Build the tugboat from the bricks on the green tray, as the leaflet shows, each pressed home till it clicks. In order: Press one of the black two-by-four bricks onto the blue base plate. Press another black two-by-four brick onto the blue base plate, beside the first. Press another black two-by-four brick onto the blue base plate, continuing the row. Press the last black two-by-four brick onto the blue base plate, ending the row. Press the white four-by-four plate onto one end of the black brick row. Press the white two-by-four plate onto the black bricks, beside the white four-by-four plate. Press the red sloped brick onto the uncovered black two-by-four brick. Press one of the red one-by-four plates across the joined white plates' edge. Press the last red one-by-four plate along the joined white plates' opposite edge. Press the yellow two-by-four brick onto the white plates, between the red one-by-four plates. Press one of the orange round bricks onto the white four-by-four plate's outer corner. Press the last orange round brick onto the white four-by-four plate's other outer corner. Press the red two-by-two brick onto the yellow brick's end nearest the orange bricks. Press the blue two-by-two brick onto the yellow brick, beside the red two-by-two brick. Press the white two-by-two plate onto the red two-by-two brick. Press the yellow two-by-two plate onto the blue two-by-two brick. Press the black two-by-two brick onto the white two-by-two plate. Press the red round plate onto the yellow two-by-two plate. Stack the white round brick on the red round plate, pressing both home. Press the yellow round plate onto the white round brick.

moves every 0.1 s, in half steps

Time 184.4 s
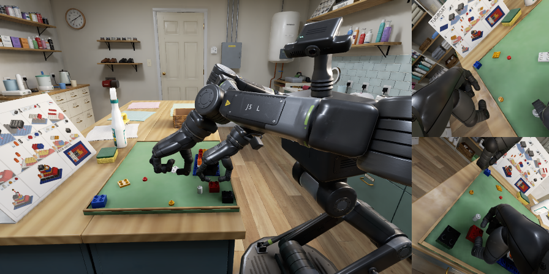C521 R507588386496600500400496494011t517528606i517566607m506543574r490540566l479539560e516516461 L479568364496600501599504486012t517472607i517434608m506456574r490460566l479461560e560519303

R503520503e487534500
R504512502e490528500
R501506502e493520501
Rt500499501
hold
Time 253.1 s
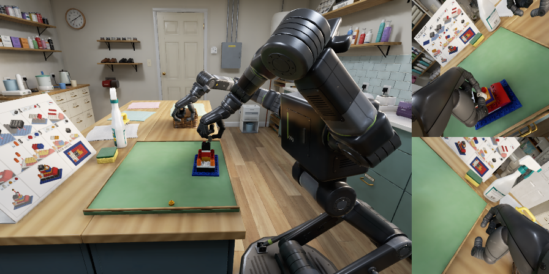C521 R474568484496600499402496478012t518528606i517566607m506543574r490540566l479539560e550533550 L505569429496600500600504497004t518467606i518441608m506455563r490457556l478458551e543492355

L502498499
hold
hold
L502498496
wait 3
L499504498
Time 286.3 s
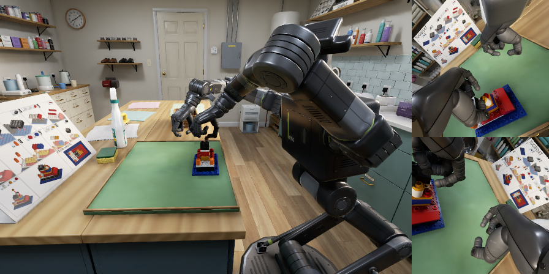C521 R476576457500600500426501432013t517527606i518567608m506544575r490540566l479539560e536532539 L499569430496600501600504498012t517472606i517434608m506457574r491460566l479461559e538498354

L506508498
L506508498t502499502
L507506496
L507504496
L510502497
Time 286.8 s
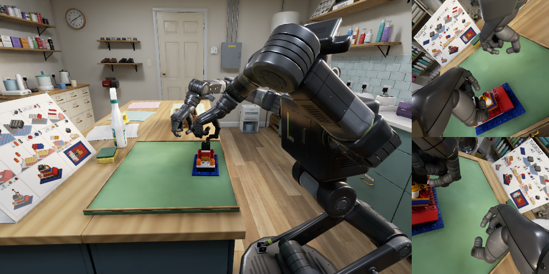C521 R476576457501600500426501432013t517527606i518567608m506544575r490540566l479539560e536532539 L501569430496600501600504499011t518471606i517434608m506457574r491460566l479461559e538498353

L510500497
L510492500
L509484498
L507474499
L505468496t499501499
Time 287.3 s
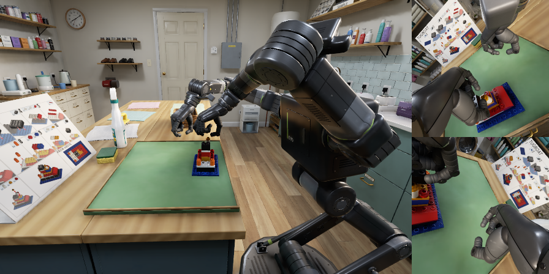C521 R476576457501600500426501432013t517527606i518567608m506544575r490540566l479539560e536532539 L502566430496600500600504499011t519471608i517434608m506457574r491460566l479461559e539497353

L502468493
L503472485
L503472469
L503468451e523490455
L504466432e530492436
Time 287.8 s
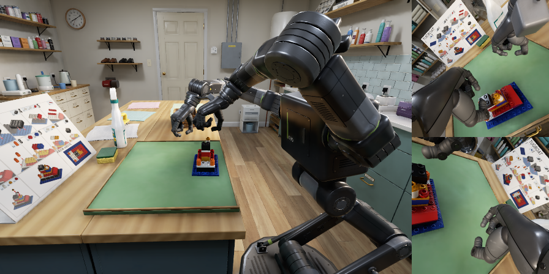C521 R476576457501600500426501432013t517527606i518567608m506544575r490540566l479539560e536532539 L502559423496600500600504499012t518472607i517434608m506457574r491460566l479461559e543495347

L502466415e537498420
L503472407
L504478408
L505484421
L503492435
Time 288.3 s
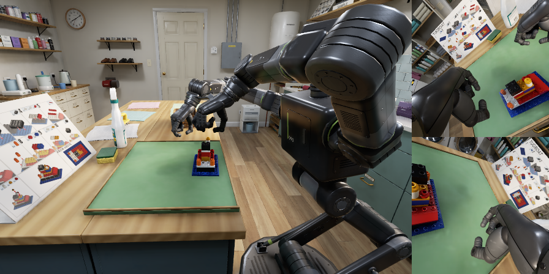C521 R476576457501600500426501432013t518527606i518567608m506544575r490540566l479539560e536532539 L503553402496600501600504499012t518472607i517434608m506457574r491460566l479461559e552497327

L503500456
L503504472
L503504487
Le504496499
hold
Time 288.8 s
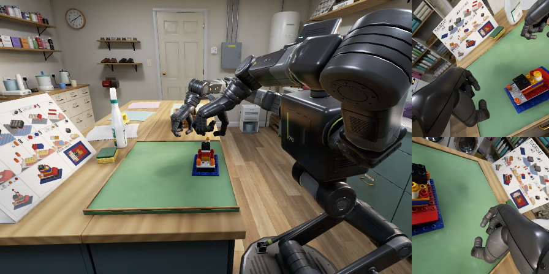C521 R476576457501600500426501432013t517527606i518567608m506544575r490540566l479539560e536532539 L503554397496600501600504499012t518472607i517434608m506457574r491460566l479461559e555499321

hold
L502498499
hold
hold
hold
hold
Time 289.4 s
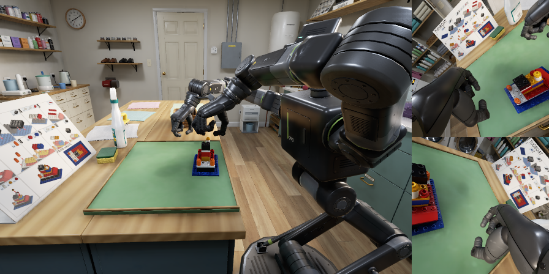C521 R476576457501600501426501432013t517527606i518567608m506544575r490540566l479539560e536532539 L503554397496600501600504499012t518472607i517434608m506457574r491460566l479461559e556498321

hold
hold
hold
hold
hold
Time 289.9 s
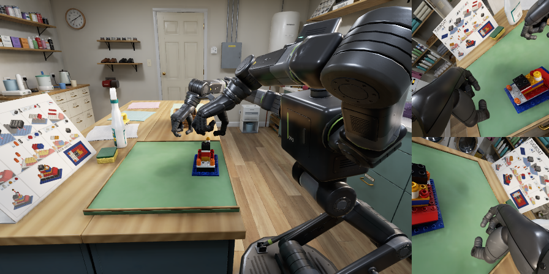C521 R476576457501600500426501432013t517527606i518567608m506544575r490540566l479539560e536532539 L503554397496600501600504499012t518472607i517434608m506457574r491460566l479461559e556498321

done
